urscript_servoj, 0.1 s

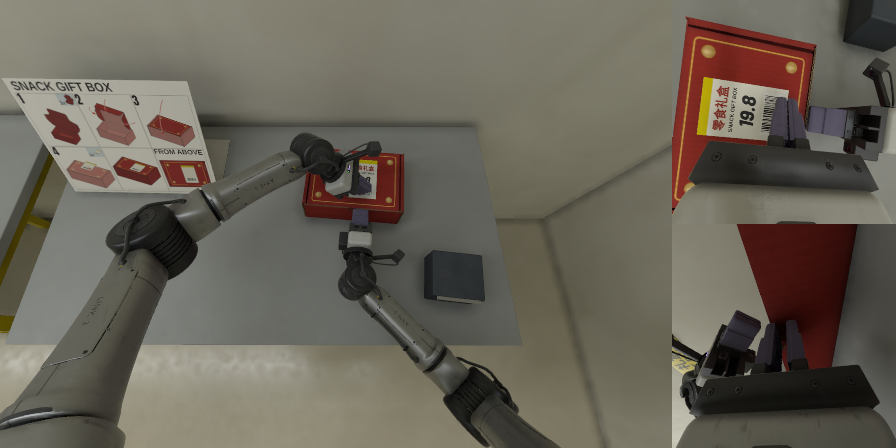R joints 5 9 -44 96 -64 -52 -12, 499 -62 75, 98 -9 -17, -17 2 -98, 10. L joints 58 14 -76 72 -90 55 -52, 554 -65 123, -6 -66 -75, -100 9 0, 0. Torso joints 428. Head 0 69. Camera 216 0 751, 36 0 -93, 0 -100 0
servoj([0.0865, 0.1604, -0.7746, 1.6811, -1.1242, -0.8989, -0.2161]) # right
rq_move(227) # right
servoj([1.0101, 0.2526, -1.3216, 1.2570, -1.5629, 0.9666, -0.9012]) # left
rq_move(255) # left
set_torso([0.428])
set_head([0.0011, 1.2000])

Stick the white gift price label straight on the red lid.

servoj([0.0228, 0.1926, -0.8022, 1.7876, -1.1343, -0.9474, -0.2437]) # right
rq_move(118) # right
servoj([1.0397, 0.3224, -1.2958, 1.3124, -1.5254, 1.0130, -0.9050]) # left
rq_move(146) # left
set_head([-0.0008, 1.2000])
